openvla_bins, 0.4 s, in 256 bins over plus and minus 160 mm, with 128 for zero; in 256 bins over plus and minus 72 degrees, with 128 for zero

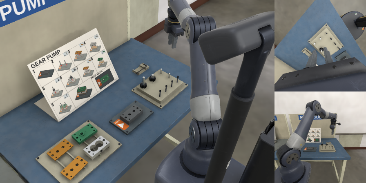R 173 -236 1501, -2 74 67, 40 62 -68, 26. Base. Camera 1081, 2 -74 -67

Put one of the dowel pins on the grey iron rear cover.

127 165 162 128 115 116 60 128 128 128
